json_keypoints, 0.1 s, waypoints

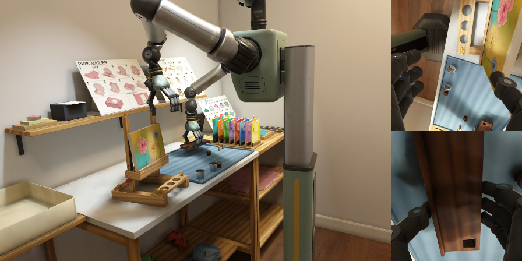R 558 -344 70, 0 3 -100, -98 20 0, 56, tips 0 -37 145, 23 37 147, 0 37 147, -23 37 146. L 417 195 368, -19 3 -98, 98 0 -19, 88, tips 0 53 145, 23 -52 147, 0 -52 146, -23 -52 146. Base. Camera -270 1330 560, 42 -88 -21, -91 -42 -6
{"right": {"points": [557.9, -346.8, 189.7, 595.7, -351.6, 69.7, 521.2, -336.0, 69.8], "thumb": [0.0, -37.2, 144.6], "index": [23.0, 36.6, 146.7], "middle": [0.0, 36.6, 146.7], "ring": [-23.0, 36.6, 146.4]}, "left": {"points": [439.6, 190.9, 485.5, 470.0, 194.4, 357.6, 364.2, 194.8, 377.8], "thumb": [0.0, 53.4, 145.1], "index": [23.0, -52.1, 146.6], "middle": [0.0, -52.0, 146.5], "ring": [-23.0, -51.8, 146.3]}, "base": [0.0, 0.0, 0.000]}

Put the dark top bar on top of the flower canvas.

{"right": {"points": [544.2, -346.6, 219.7, 570.2, -335.7, 99.0, 515.9, -307.5, 105.6], "thumb": [0.0, -14.0, 138.7], "index": [23.0, 22.2, 144.5], "middle": [0.0, 22.2, 144.6], "ring": [-23.0, 22.1, 143.7]}, "left": {"points": [438.5, 191.5, 485.6, 469.1, 194.9, 357.9, 363.7, 195.4, 377.6], "thumb": [0.0, 53.8, 145.0], "index": [23.0, -52.4, 146.4], "middle": [0.0, -52.1, 146.2], "ring": [-23.0, -52.0, 146.0]}, "base": [-0.1, -0.1, 0.000]}
